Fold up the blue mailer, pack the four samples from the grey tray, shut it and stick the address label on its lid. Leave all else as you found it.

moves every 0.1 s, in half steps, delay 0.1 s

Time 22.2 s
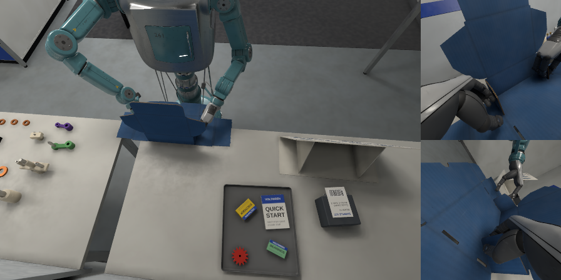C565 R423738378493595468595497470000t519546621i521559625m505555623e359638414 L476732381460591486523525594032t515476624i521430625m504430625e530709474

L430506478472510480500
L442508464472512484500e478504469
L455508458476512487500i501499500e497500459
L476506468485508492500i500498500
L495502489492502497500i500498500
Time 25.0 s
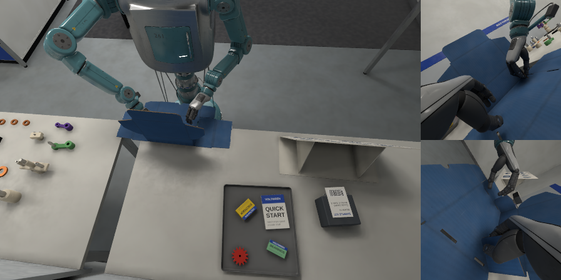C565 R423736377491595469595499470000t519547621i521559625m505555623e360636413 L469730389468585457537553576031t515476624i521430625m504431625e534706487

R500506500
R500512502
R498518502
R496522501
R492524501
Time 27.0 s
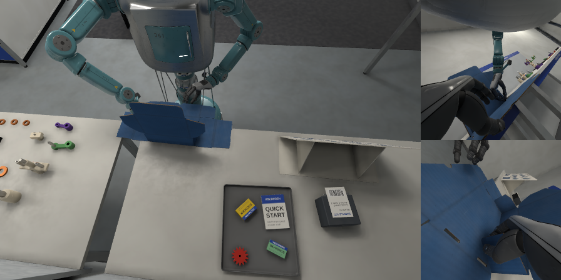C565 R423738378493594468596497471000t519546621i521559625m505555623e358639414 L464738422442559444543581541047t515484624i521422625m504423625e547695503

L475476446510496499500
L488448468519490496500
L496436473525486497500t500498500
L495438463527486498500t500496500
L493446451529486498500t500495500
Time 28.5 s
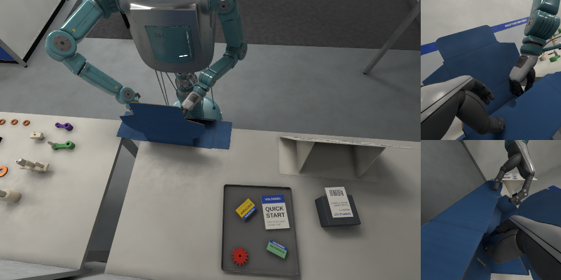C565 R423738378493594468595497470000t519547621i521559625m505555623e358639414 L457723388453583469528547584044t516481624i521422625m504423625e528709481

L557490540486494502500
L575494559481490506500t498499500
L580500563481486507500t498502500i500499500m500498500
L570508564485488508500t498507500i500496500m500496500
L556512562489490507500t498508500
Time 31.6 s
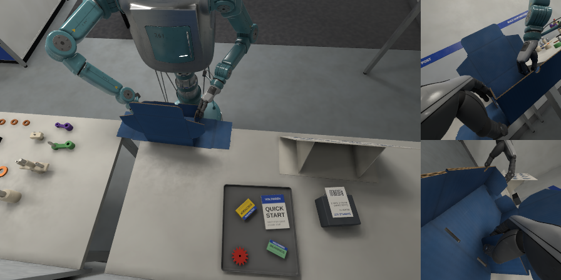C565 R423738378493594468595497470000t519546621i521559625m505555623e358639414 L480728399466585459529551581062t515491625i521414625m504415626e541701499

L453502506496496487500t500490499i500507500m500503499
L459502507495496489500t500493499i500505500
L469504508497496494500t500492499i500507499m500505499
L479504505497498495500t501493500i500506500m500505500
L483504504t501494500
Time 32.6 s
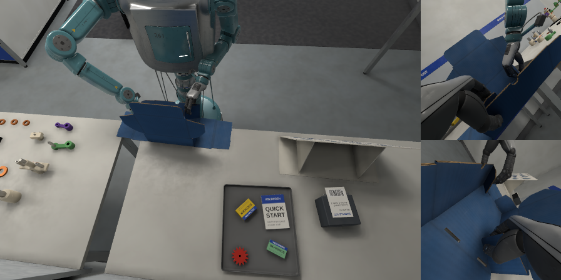C565 R423738378493594468595497470000t519547621i521559625m505555623e358639414 L466730403479585451531553579029t515473623i520430625m504428625e518702509

L492504503496498497500t501495499i500505500m500504500
L492504503496498497500t501495499m500503500
Li500503500m500503500
Lt500495499i500503499m500503499
Li501503499
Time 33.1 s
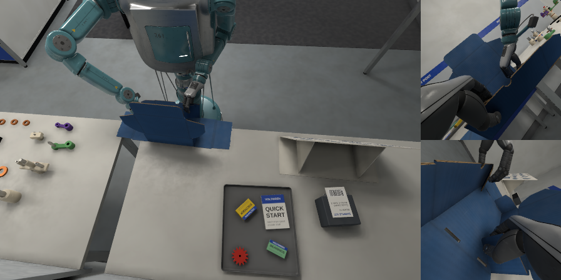C565 R423738378493594468595497470000t519547621i521559625m505555623e358639414 L465730405481583448531555577019t516469623i520436624m504433625e515701512

Lt500497500m500502500
Lt500501501i500499501m500500501
L499500496
L501490492t500500499i500499500m500499500
L505482491502500502500t500499499i500501499m500500499
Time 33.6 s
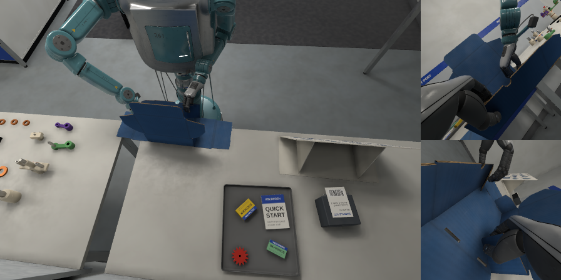C565 R423738378493594468595497470000t519547621i521559625m505555623e358639414 L465730405481584448531555578019t515469624i521435625m504435625e515701511

L513472494509498511500
L518468500517498521500e547502482
L520466505523498525500e562502476
L520466505525498526500
L520466505525498526500t500497499
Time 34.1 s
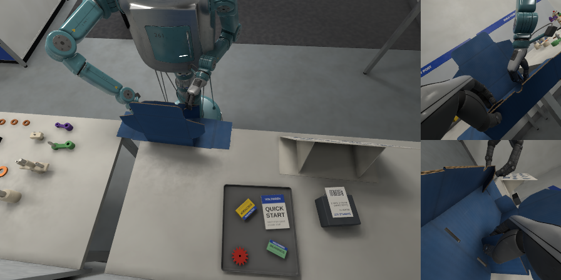C565 R423738378493594468595497470000t519546621i521559625m505555623e358639414 L468723405471585457524550583020t516470623i521436624m504435624e523702508

L522468501519498525500t500500499i500498500m500497500
L538480485500494514500t500510501i500490501m500491501
L557490467479488503500t499518502i500483501m500485501
L566498459468486498500t500523502i500479501m500481501
L568504459466486495500t500523501i500479501m500480501
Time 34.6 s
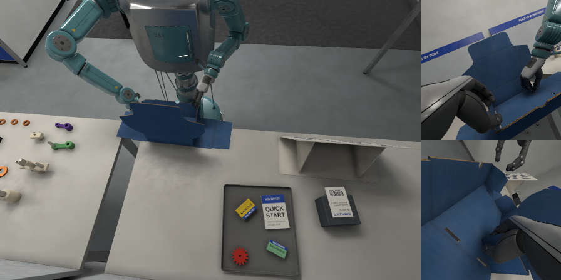C565 R423738378493594468595497470000t519547621i521559625m505555623e358639414 L479716402460581456511551585041t515480624i521424625m504424625e534699507

L572536477467490493500t500521500i500480500m500481500
L573568500467494493500t500519499i500485500m500481500
L575586512467498493500t500515498i500490499m500486499
L575588514467498493500i500492499m500491500
L575588512467498491500
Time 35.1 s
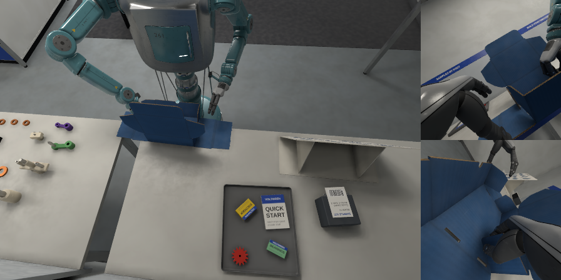C565 R423738378493594468595497470000t519547621i521559625m505555623e358639414 L498729400467565432509574566096t515509623i521398625m504396625e538695512

L573586512467498491500t500502500
L573586510467498493500
L567580509471498494500
L544550504482498496500
L516518498494500497500
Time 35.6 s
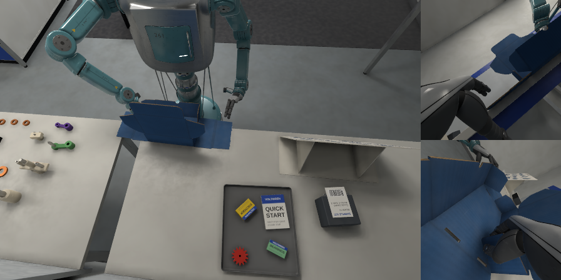C565 R423738378493594468595497470000t519546621i521559625m505555623e357639414 L517749403471545415514589543096t515513623i521394624m504394625e537701502

hold
hold
hold
L498502498500500500500
L498516498
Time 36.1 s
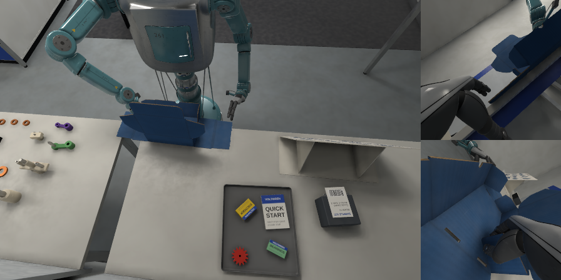C565 R423738378493594468595497470000t519547621i521559625m505555623e358639414 L518750403472544415514590541096t515512623i521394624m504394625e537701501

L498538498
L501556496
L501564496
L491550479
L471526450
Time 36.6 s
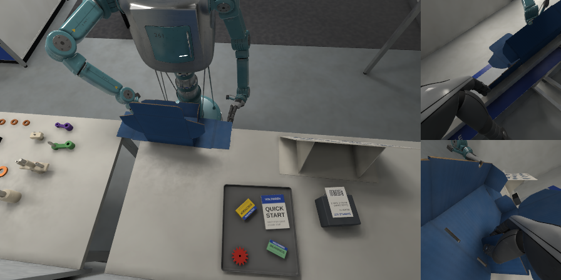C565 R423738378493594468595497470000t519547621i521559625m505555623e358639414 L518761402471543414514590541096t515512623i521394624m504394625e534705493

L469490445
L486456468
L499434492506500503500
L496428499509500509500
L486424500512502516500
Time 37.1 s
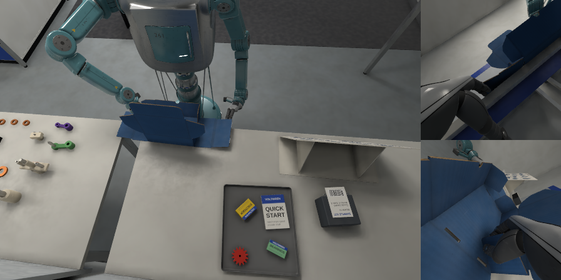C565 R423738378493594468595497470000t519547621i521559625m505555623e358639414 L514751395470545416511589544096t515512623i521394624m504394626e535704496

L476420501514502518500
L465418503514502516500
L455420506514502516500
L445424507514502518500
L434432509514502518500
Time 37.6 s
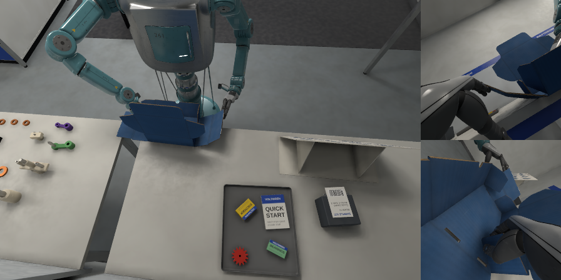C565 R423738378493594468595497470000t519547621i521559625m505555623e358639414 L504731397461551423499583556096t515512623i521395624m504394625e538697508

L445450507510502514500
L471476502505502507500i501498500
hold
hold
hold
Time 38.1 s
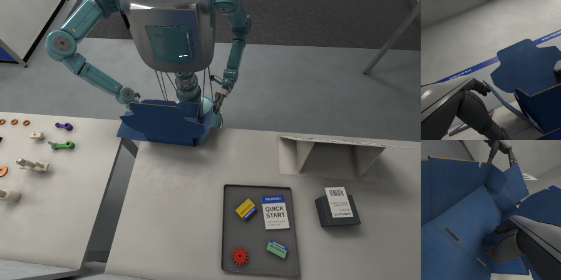C565 R423738378493594468595497470000t519547621i521559625m505555623e357639414 L497724398457552426494580560096t515513623i521395624m504394625e536696511

L461482503507500507500i501498499
L426464510514502514500
L416462513516502514500
L421474505515502512500
R494536503 L439482490512500500500i505495499
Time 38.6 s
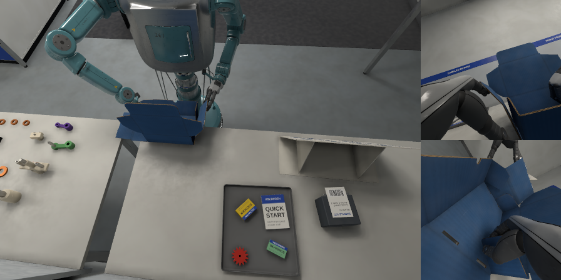C565 R422737377492594467595497470000t519544622i520556624m505553622e357639415 L485718401452554431486573567096t515513623i516397624m504394625e529697515

L457488478512500485500i507495499
L467492473513500478500i508496499
L470494472513502476500i509498500
L470494472512506473500i509500500
Rt500521491i500490496 L470496472510512471500i509500501
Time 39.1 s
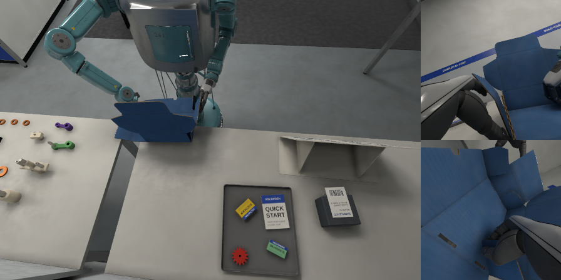C565 R422737377492594467595498470000t519540623i520553622m505552622e358638414 L477715396460566436493567574096t515512623i519391623m504393625e517700513

L473498474510514473500i509502501
L471500476512514473500i509502501
L469504478516516470500i509503501e527526435
L468510480520518468500i509503501e539526419
L470512480523518467500i508503501e539524408
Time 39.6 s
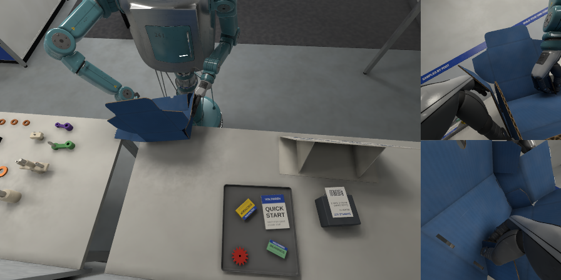C565 R422736376492594467595498469000t520538624i520551621m505552622e358637414 L473715392469579448515558580096t515512623i522392623m504393625e523706499

L468516482525518465500e523520406
L468522486527518463500i508506502e506518408
L469528490529518464500i509509503e496516411
R497504495500500500500i500495499 L498500498495496507500i510513505e499496522
L500496500487494518500i511517506
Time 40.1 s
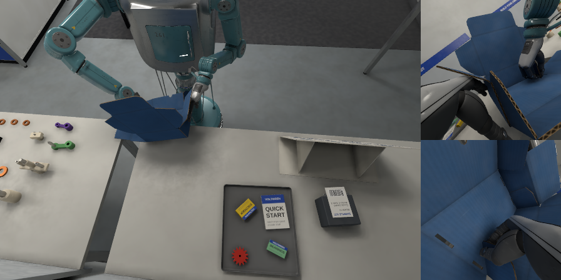C565 R421736376491594468595499469000t521538624i520550621m505552622e358636414 L472716390478587457525548584096t515512623i520391623m504393625e526708489

Li509513504
L496502499i505508502
Li504507502
R502508500
Lt500498501i501504502m500502500
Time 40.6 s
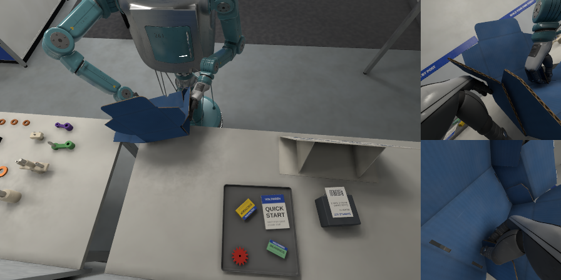C565 R421735375491594467595498469000t521539624i520552622m505552622e358636414 L472714390476585453522552583096t515512623i524406627m504393625e526708491

Rt497521490i500491496 L500514502500502500500t500493502i498501500m500508500
R502510500 L508522503498500502500t500489501i498498498m500511500
L516526504496500501500t500495501i499496498m500505500
R502506498t497519492i500488495 L520524505494500501500t500496500i500497498m500505500
R502506498 L522528505494498503500i500497499m500501500
